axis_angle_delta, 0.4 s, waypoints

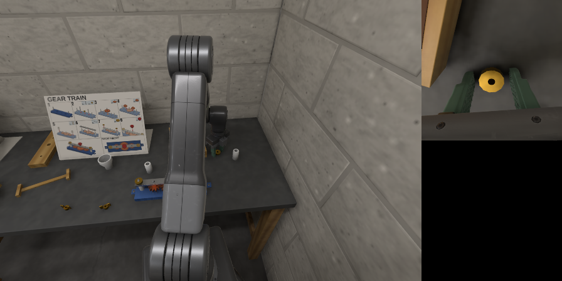R 528 -235 13, 0 0 -100, 43 -90 0, 43. Base. Camera -88 -24 705, 70 -20 -69, -27 -96 0

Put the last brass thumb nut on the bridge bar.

position: 0.0 0.0 0.0; rotation: 0.61 0.78 0.12 0.1; gripper: 0.0
base: 0.0 0.0 0.0
